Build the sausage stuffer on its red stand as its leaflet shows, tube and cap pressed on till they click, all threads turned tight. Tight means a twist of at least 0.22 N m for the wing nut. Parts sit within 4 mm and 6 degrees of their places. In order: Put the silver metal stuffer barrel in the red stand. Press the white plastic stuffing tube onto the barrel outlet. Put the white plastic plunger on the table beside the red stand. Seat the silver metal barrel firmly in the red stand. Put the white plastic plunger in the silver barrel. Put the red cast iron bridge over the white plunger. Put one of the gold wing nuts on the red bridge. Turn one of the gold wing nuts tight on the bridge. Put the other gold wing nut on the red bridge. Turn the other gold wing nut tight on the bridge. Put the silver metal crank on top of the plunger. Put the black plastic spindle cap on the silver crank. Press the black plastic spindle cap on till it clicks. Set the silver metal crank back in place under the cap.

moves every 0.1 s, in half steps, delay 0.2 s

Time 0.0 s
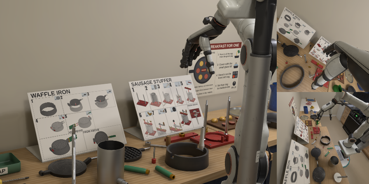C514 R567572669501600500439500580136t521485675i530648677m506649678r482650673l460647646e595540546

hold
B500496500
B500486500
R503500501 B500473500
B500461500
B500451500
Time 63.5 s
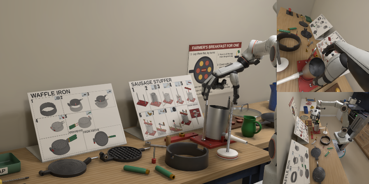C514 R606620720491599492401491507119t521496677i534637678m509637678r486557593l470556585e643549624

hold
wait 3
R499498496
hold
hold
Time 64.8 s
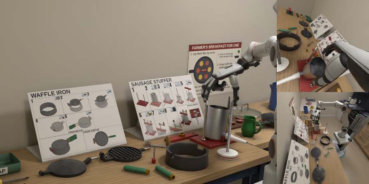C514 R606622719491599492401492508119t521496677i534637678m509637678r486557593l470556585e643549624

R496550495
R495550493
R496544495t500503500i500498500m500497500
R498528494500500500500t500505500i500496500m500495500
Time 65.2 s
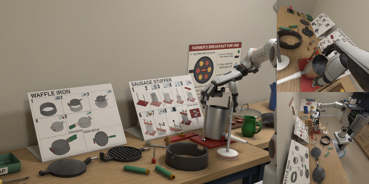C514 R605631719491599491401492507119t521496677i534637678m509637678r486557593l470556585e642549625

R499516496t500505500i500496500m500495500
Rt500505500i500496500m500495500
Rt500505500i500496500m500495500
Rt500505500i500496500m500495500
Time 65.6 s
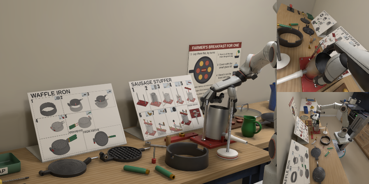C514 R604637718491599491401492507109t522501677i534633678m509632678r486557593l470556585e642550626

Rt500505500i500496500m500495500
Rt500505500i500496500m500495500
Rt500505500i500495500m500495500
Rt500499500i500495500m501500500
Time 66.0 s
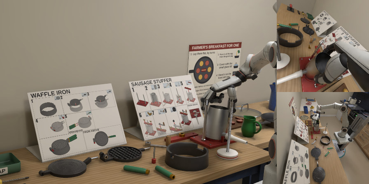C514 R604637718491599491401492507098t522507677i533627678m509625678r486557593l470556585e642550626

Rt500499500i500495500
Rt500507500i500498500m500497500l500500499
Rt500520500i500494500m499491499r500501497l500500497
Rt501531498i499488500m499486498r500500496l501500496
R501494497t501532498i499486500m500485498r500500496l501501496
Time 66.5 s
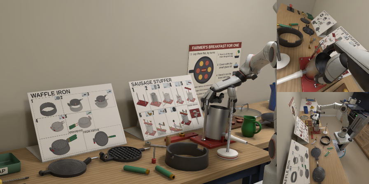C514 R604637718491599491401492507094t522508676i534624678m509624678r486557593l470556584e642550626

R499490496502502499500t502532497i499484500m500483498r500500496l501501496
R496484495504504494500r500500496l501501496
R494482494507506491500r500501496
R493482492509508490500r500501496l500501497
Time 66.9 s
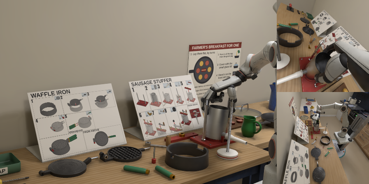C514 R604636718492599492401493508091t522510677i534623678m509623678r486557588l470557579e642550625

R494482489509508490500
R495484491507508491500r499501496l500501497
R495490493504506494500
R499494496r499501497l500501498
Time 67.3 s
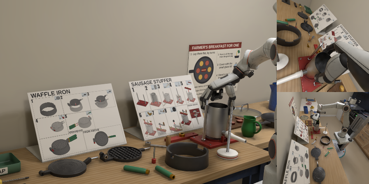C514 R603633717499600498401499513091t522510677i534623678m509623678r486558583l470558575e641547618

hold
Rr500502499l500501499
hold
hold
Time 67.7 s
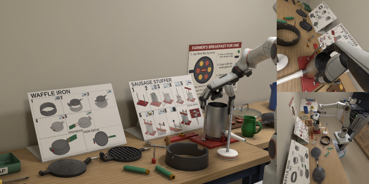C514 R603633717501600500401501515091t522510677i534623678m509623678r486559580l469559573e640546616

R502500499
R502504499497500499500
R502512499496500499500
R499518498
R501516497
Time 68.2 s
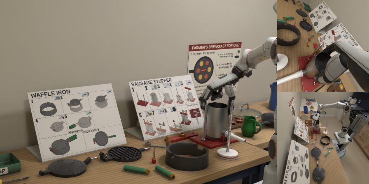C514 R603634717501600499401501515091t522510677i534623678m509623678r486560580l469560572e640546616

R501510497
hold
R499498498
hold
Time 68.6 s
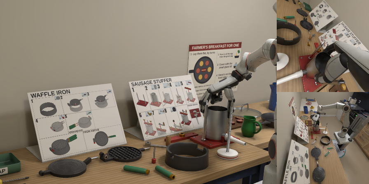C514 R603638717501600498401501515091t522510677i534623678m509623678r486560580l469560572e640546618

hold
R501500497t501516499i499492500m500492499
Rt501500500i500499500m500499500
Rt500499500i500501500m500501500
Rt500499500i500502500m500502500
Rt500499500i500502500m500502500
Rt500498500i500503500m500502500
R499498498t500492500i500508500m500508500r500500504l501497503
Rt500489500i500510500m500511500r500498505l500498504
Rm500508500r500496506l501498508
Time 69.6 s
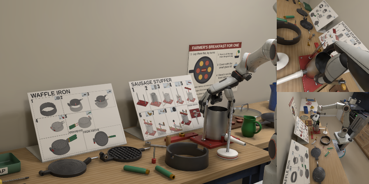C514 R603638717501600498401501515098t522507677i534626678m509626678r486560580l469560572e640546618

Rr500498507l500499505
Rr500499506
Rr500501505l501500502
Rr500500503l501500502
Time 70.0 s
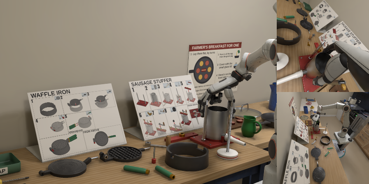C514 R603638717501600498401501515118t522496677i534636678m509636678r486557588l469556580e640546618

Rr500500503l501500502
R502500499t500501500l500500502
hold
Rl501499502
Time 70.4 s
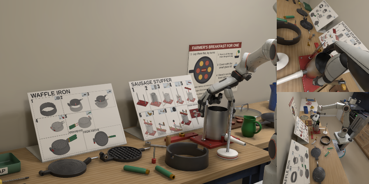C514 R603638717501600498401501515119t522496677i534636678m509636678r486557593l470556582e640546618

Rl501499501
hold
R499494498
R499486498
R501474497
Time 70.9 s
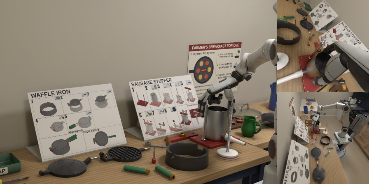C514 R603638717501600498401501515118t522497677i534636678m509636678r486557594l470555584e640547618

R501460497
R501450497
R501446497
R499440496505502496500t500506500i500496500m500495500
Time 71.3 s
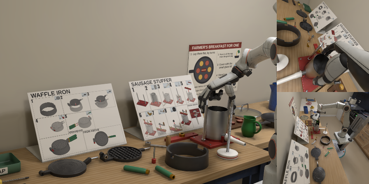C514 R603632717501600498401501515118t522497677i534636678m509636678r486557594l470555584e640546617

R493434492511508490500t500511500i500490500m500489500
R488428485520516485500t499512500i500489500m500488500
R486434477526520483500t499511500i500490500m500488500
R487442469527520480500t500511500i500489500m500488500
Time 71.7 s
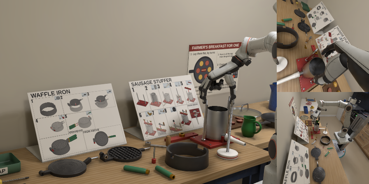C514 R602616716508600506403506522098t522507677i534627678m509626678r486557594l470555584e640543607

R489452463529520479500t500510500i500489500m500488500
R490458459529518479500t500509500i500489500m500488500
R493464456527518480500t500509500i500488500m500488500
R496472459525518481500t500509500i500487500m500488500
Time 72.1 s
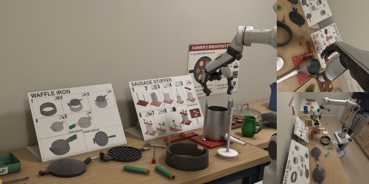C514 R600606711523595521408514537073t521518677i534614678m509613678r486557594l470555584e640541591

R497478461524518483500t500510500i500487500m500487500
R498480465522516484500t500510500i500493500m500494500
R499484466520514485500t500510500i500493500m500495500
R500488470518512485500t500501499i499496499m500497499
